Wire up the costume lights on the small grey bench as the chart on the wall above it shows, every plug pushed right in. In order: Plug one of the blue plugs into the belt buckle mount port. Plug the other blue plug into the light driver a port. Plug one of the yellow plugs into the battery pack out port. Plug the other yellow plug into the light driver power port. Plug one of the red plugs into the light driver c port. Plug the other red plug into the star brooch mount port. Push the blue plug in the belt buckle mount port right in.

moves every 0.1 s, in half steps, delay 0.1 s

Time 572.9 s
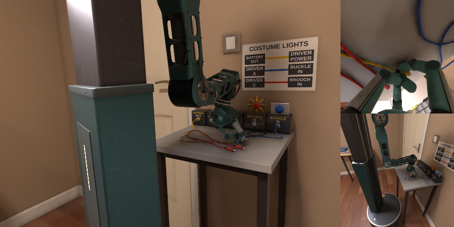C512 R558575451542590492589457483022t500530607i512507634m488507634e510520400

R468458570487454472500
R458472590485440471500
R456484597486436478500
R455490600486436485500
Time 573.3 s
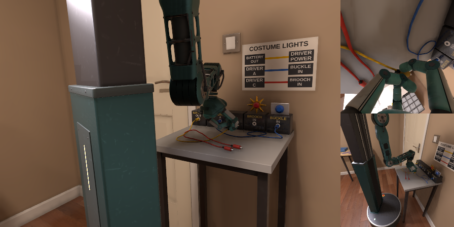C512 R553567464557582499581443511022t500530607i512507634m488507634e510520406

R457492598487436490500
R457496598487436492500
R457500598485438494500
R460504599484440495500
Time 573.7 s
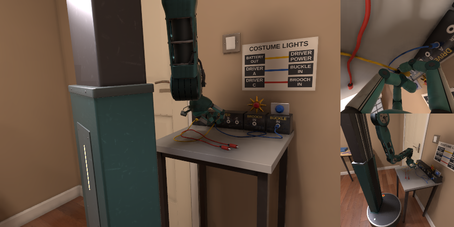C512 R544565485561577519561440551022t500530607i512507634m488507634e509517418

R466510594482448499500
R486522574477468510500
R504528552473490518500
R514520532479502516500
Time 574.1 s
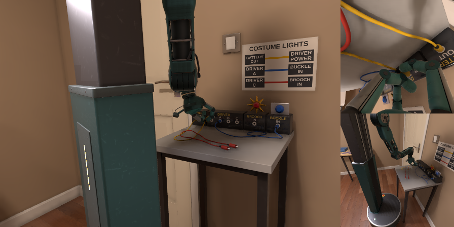C512 R537568504552581528538449577022t500530607i512507634m488507634e509510436

R512510519489504508500
hold
hold
hold
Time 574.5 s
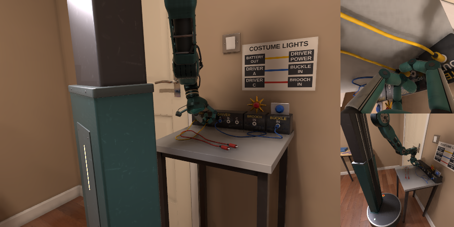C512 R539571509546587519542460581022t500530607i512507634m488507634e512502448

R502500499
hold
hold
hold
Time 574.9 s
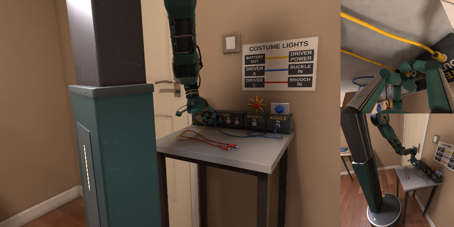C512 R539571509546587519542460581021t500530607i512507634m488507634e512503447

R504502505494504505500
R507504510489508508500
R508502511490506507500
R506502508
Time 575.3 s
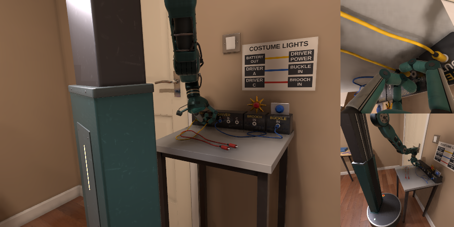C512 R540571509544589515546464581022t500530607i512507634m488507634e514498452

R505500506
R504498505
R504496505
R504496505
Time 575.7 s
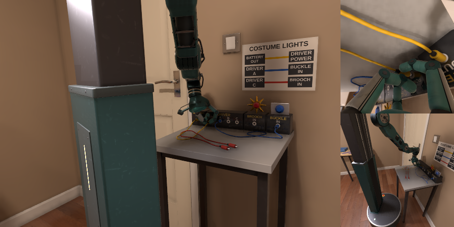C512 R541571511543589513547466582021t500530607i512507634m488507634e515495456

R502494506
R503494508
R507494510
R510496513502500499500
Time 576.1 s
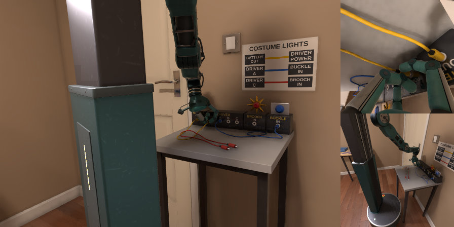C512 R541571511543590512547467582021t500530607i512507634m488507634e515494457

R511496514
R512496519
R514494522
R515492523
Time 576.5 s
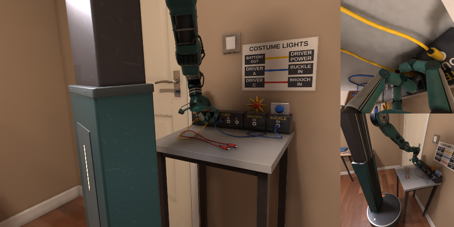C512 R542571512543590512547467582021t500530607i512507634m488507633e516491459

R513494520
R509496516
R504498509t500499498
R500498500
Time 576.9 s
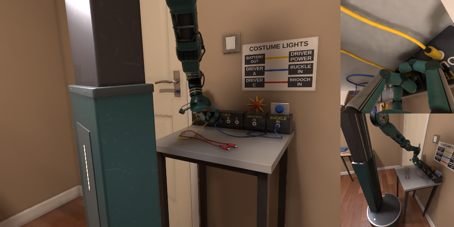C512 R542571513543590512547467582021t500530607i512507633m489507633e517488462

R498498497t500499498
R496500495
hold
hold
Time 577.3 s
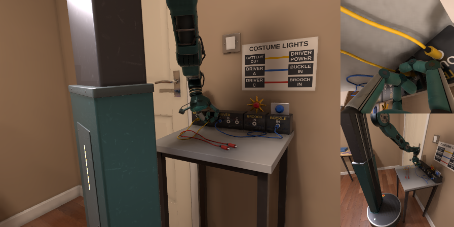C512 R542571513543589513547466582021t500529604i512507633m488507633e516492458

hold
R499500498t500500501i494496496m506496496
Rt500500501i499500500m501500500
R499498498t500499500i501500500m499500500
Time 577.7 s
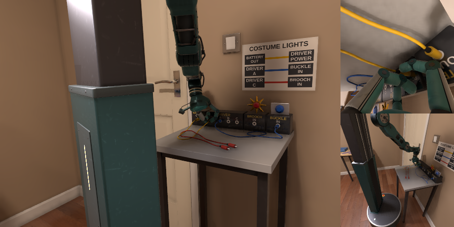C512 R542571513543589513547466582021t500529604i512507634m488507634e516492458

R499496498t500498500i501501500m499501500
R496494498t500497501i502501500
R495488496t500495503i502501499m498501499
R492476493t500479518i508505501m492505501
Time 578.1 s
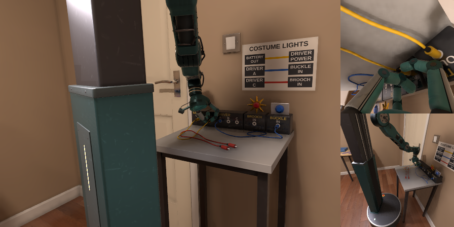C512 R542570513543589513547466582022t500527605i514508635m487508634e515493458

R493464490502500499500t500464525i512507502m486508502
R494468492516494491500t500464522i510505502m490506502
R496478491528490481500t500477512i504502501m496502501
R494478472536498475500t500485506i499500500m501499500
